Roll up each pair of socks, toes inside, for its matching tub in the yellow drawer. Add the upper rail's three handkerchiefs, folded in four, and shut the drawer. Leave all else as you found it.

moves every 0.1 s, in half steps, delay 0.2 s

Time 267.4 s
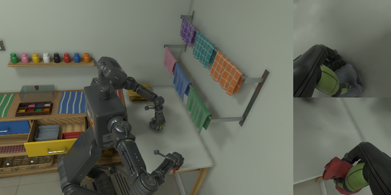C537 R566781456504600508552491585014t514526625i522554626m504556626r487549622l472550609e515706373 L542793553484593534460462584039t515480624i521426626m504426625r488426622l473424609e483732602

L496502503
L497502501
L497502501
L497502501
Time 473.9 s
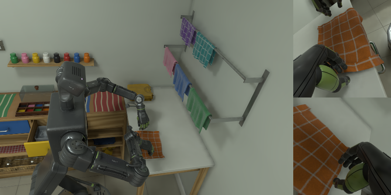C537 R522787482504600501595496532035t514522625i521572626m504571625r487571622l472574610e508724398 L513787541495599511459488590018t515470625i521437625m504437625r487437622l472435609e437721575

R479488493500470500500 L506492483496506499500t500502500i500498500m500498500r500498500l500498500
R482490491500470500500 L508494484497506497500i500499500m500499500
R482492491500470500500i500499500 L508494484499506498500t500501500i500499500m500499500r500498500l500499500
R482492491499470502500 L506494483498506499500t500501500
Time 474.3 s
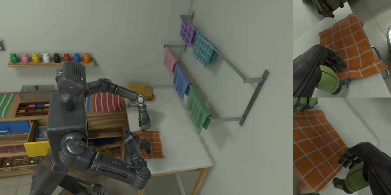C537 R518784480504600501585496553034t515522625i521572626m504571625r487571622l472574610e509720392 L515786537496600508464491593025t515473625i521433625m504433625r487433622l472430609e439722573

R482494491499470502500e504480478 L506494485496506499500t500501500i500499500m500499500l500499500
R482494491500470500500e505476483 L508496486496506499500
R482494491500470500500 L508496486496508499500t500501500i500499500m500499500l500499500
R481494493500470500500 L508496486496508499500
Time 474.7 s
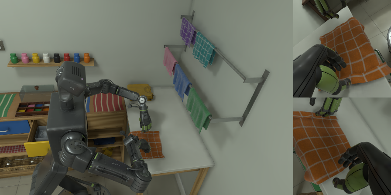C537 R514783479503600502571497571034t515522625i521571626m504571625r487571622l472574610e510717387 L517785534497600506468494594027t515474624i521432625m504432625r487431622l473429609e442723572

R482496491500470500500 L506496485497506497500
R480498491500472500500 L506496485497506497500
R482496491500472500500t500501500l500499500 L506498485496506499500
R480498491499470502500 L508498486498506499500
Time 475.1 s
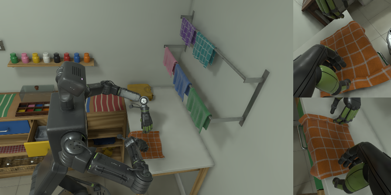C537 R510782478502600502553497585034t515522625i521571626m504571625r487571622l472574610e510713383 L519785531499600503473497596029t515475624i521431625m504431625r487431622l473429609e444724570

R481496493500470500500 L508498486498506499500t500501500r500499500
R483498494500474500500 L506498485496506499500
R486498492500478500500e505472503 L505496489496506499500
R487498493500482500500 L503498490498504499500
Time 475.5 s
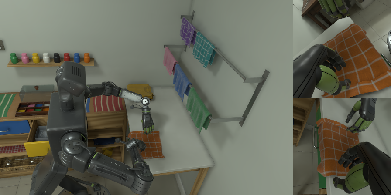C537 R506782476502600503533497594033t515523625i521571626m504571625r487571622l472573610e511708381 L521785528499600501478499597029t515475624i521431625m504431625r487431622l473429609e447725568

R491498496500488500500 L502498492
L499498496501502498500
hold
L498498499500500500500
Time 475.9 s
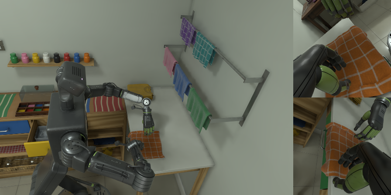C537 R504782475502600503519497598033t515523625i521571626m504571625r487571622l472573610e512704381 L522785526500600499481501598030t515476624i521431625m504431625r487430622l473429609e449725566

hold
hold
B502500500
B511500500
R498498499 B524500500
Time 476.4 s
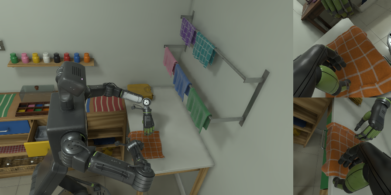C537 R504782475502600503519497598033t515523625i521571626m504571625r487571622l472573610e512704381 L522785526500600499481501598030t515476624i521431625m504431625r487430622l473429609e449725566

B533500500
R510502501499500502500 B534500500
B526500500
B513500500
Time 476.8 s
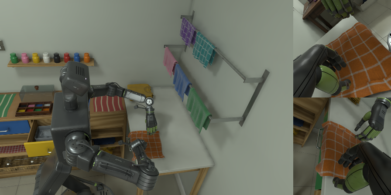C537 R511781477502600503519497598033t515523625i521571626m504571625r487571622l472573610e520704383 L529784528501600499481501598030t515476624i521431625m504431625r487430622l473429609e457725568

R483492495
hold
hold
hold
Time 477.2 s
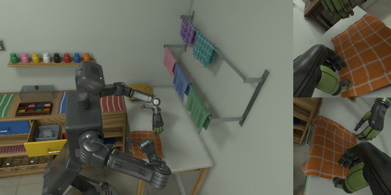C537 R520782479501600503519497598033t515523625i521571626m504571625r487571622l472573610e527704385 L538785531500600499481501598030t515476624i521431625m504431625r487430622l473429609e463725571

hold
hold
hold
hold
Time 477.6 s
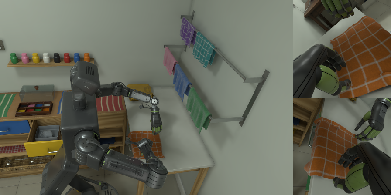C537 R519782479501600503519497598033t515523625i521571626m504571625r487571622l472573610e527703385 L537785530500600499481501598030t515476624i521431625m504431625r487430622l473429609e464725570

hold
L507502479500502500500
L519510459498502499500i500499500m500499500l500499500
L525512451498502499500
